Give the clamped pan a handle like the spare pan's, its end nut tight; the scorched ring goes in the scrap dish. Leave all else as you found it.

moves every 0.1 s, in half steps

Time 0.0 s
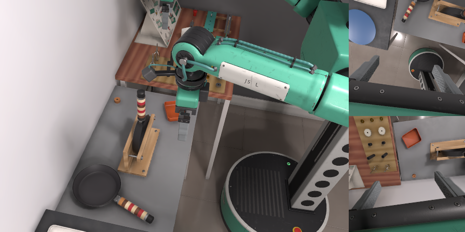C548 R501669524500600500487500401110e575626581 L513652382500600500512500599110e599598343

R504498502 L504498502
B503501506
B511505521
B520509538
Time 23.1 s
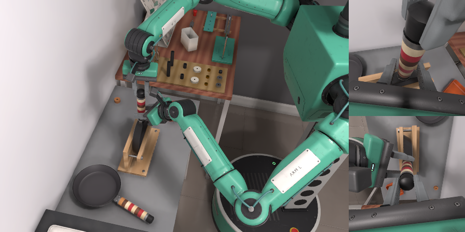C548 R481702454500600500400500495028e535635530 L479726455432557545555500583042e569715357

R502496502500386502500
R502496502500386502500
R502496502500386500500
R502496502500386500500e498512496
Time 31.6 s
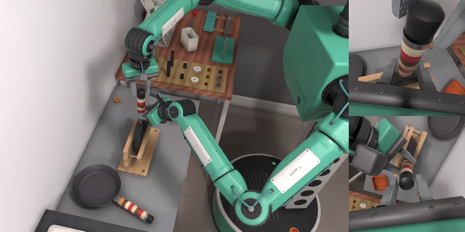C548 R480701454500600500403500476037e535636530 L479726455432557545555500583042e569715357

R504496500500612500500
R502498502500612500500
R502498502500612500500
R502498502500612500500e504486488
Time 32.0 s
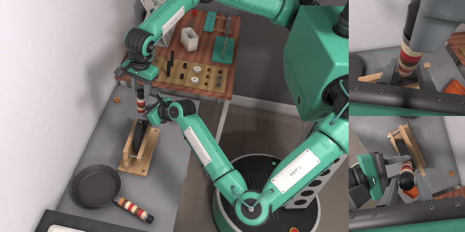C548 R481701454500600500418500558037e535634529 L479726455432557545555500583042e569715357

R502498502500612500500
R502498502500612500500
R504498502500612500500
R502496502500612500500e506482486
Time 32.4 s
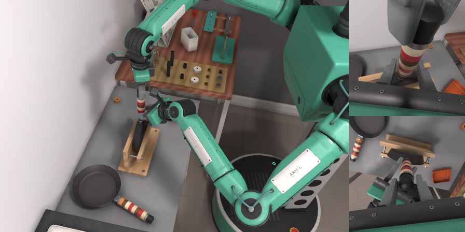C548 R481701454500600500490500599037e537630527 L479726455432557545555500583042e569715357

R502498500500612500500
R504498500500612502500
R504498502500612500500
R502498502500610500500
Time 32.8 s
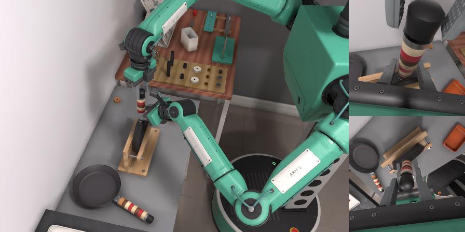C548 R481701454500600500568500573037e538625525 L479726455432557545555500583042e569715357

R502498502500608500500
R504498502500596500500
R502498502500576500463
R502496502500542500500
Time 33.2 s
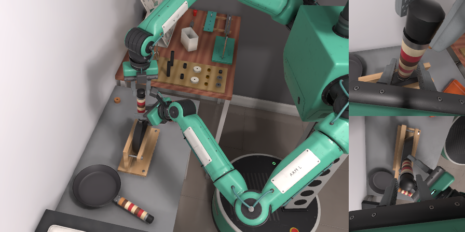C548 R481701454500600500599500511036e540621523 L479726455432557545555500583042e569715357

R502498502500514500500
R502498502
hold
hold
R502498502500470500500
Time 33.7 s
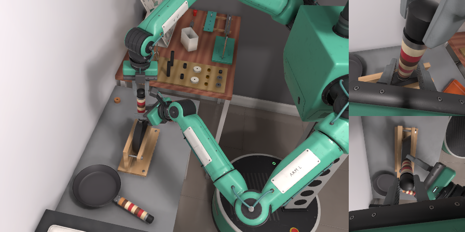C548 R481701454500600500600500504028e540621523 L479726455432557545555500583042e569715357

R502498502500436500500e494516502
R502498502500412500500
R502498502500396500500
R502498502500388500500
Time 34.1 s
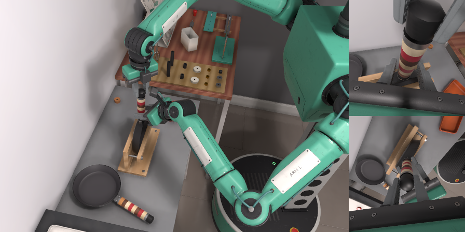C548 R481701454500600500584500554028e538624525 L479726455432557545555500583042e569715357

R502498502500388500500
R502498502500390500500
R502498502500390500500e494522504
R502498502500388500500
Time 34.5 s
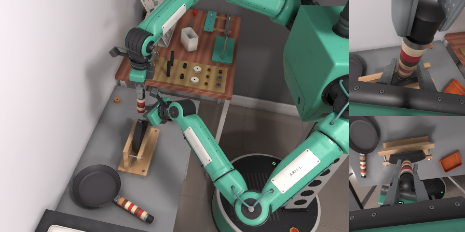C548 R481701454500600500516500599028e537629527 L479726455432557545555500583042e569715357

R502498502500388500500
R502498502500388500500
R502498502500386500500
R502498502500388500500e496518500
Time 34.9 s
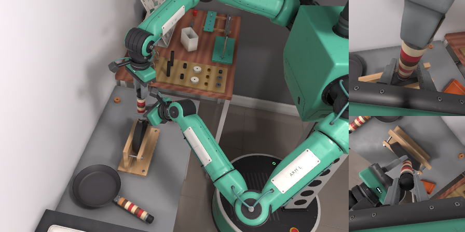C548 R481701454500600500428500569028e536633529 L479726455432557545555500583042e569715357

R502498504500388500500
R502498504500388500500
R502496504500388500500
R502496504500388500500
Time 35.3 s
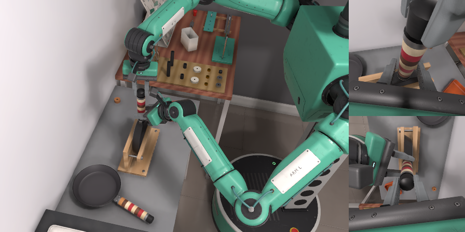C548 R481701454500600500400500491028e535636530 L479726455432557545555500583042e569715357

R502496504500388500500e498512498
R502496504500388500500
R502496504500390500500
R500496502500388500500
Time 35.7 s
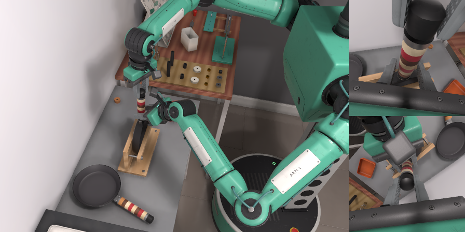C548 R481701454500600500432500426028e534639530 L479726455432557545555500583042e569716357

R500496502500388502500
R500496502500388502500
R500496502500392500500
R500496502500404500500e500506496
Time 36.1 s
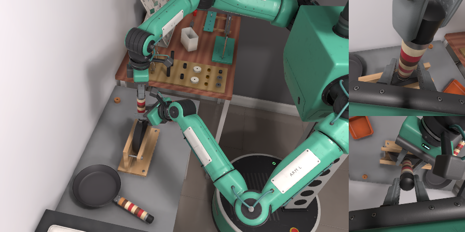C548 R481701454500600500521500402028e534642531 L479726455432557545555500583042e569716357

R500496502500424500510
R500496502500456500500
hold
hold
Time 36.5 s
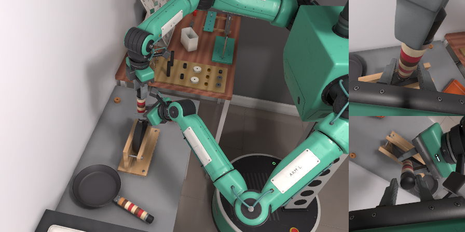C548 R480701454501600500554500416038e534642531 L479726455432557545555500583042e569715357

R504498500500506502500
R504498500500530502500
R504498502500560500500
R502498502498586500500
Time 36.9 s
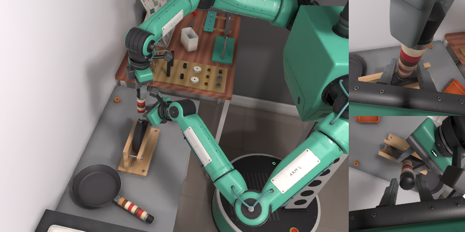C548 R481701454500600500540500408038e534641531 L479726455432557545555500583042e569716357

R502498502498604500500
R504498502500610500500
R504498500500612500500e502488490
R502498500500612500500
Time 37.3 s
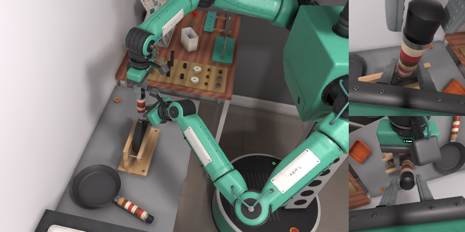C548 R481701454500600500454500411038e534639531 L479726455432557545555500583042e569715357

R502498502498612500500
R502498502498612500500
R502498502500612500500
R504498500500612500500e502486486
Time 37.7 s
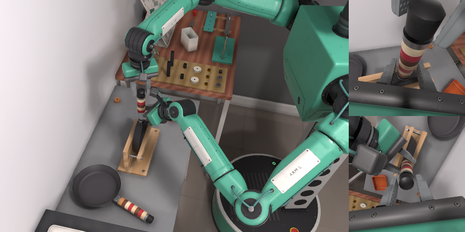C548 R480701454500600500403500476038e535637530 L479726455432557545555500583042e569715357

R504498500500612500500
R502498502500612500500
R502498504500612500500
R502498502498612500500
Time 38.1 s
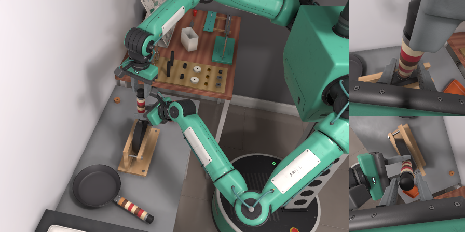C548 R481701454500600500413500549038e536633529 L479726455432557545555500583042e569715357

R502498502498612500500e504484490
R502498502500612500500
R504496500500612500500
R504498500500612500500
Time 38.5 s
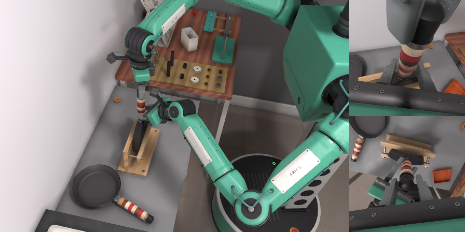C548 R480701454500600500479500598038e537629528 L479726455432557545555500583042e569715357

R502498502500610500500
R502498502500610500500
R502498502500612500500
R504498502500612500500e506482480
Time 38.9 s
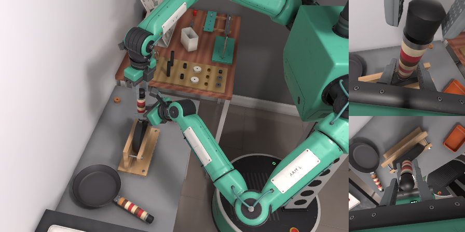C548 R480701454500600500568500573038e538625526 L479726455432557545555500583042e569715357

R504498502500610500500
R504496500500596500500
R502498500500576500463
R502498502500542500500
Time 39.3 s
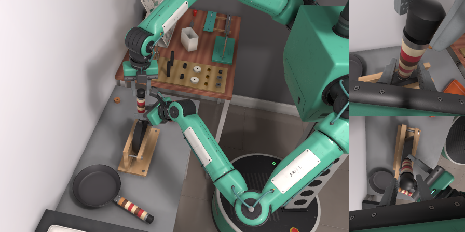C548 R481701454500600500599500510031e540621523 L479726455432557545555500583042e569715357

R502498502
hold
R502498502500500500500
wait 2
R502498502500470500500 L502498500
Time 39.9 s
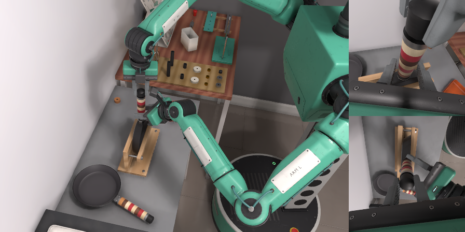C548 R481701454500600500600500504028e540621522 L479726455432557545555500583042e569715357

R502498502500436500500 L502498498
R502498502500412500500
R502498502500396500500
R502498502500388500500
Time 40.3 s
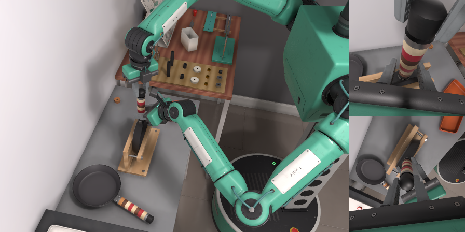C548 R481701454500600500578500562028e538624525 L479726455432557545555500583042e570715357

R502498502500388500500
R502498502500390500500e492522502
R502498502500388500500
R502498502500388500500
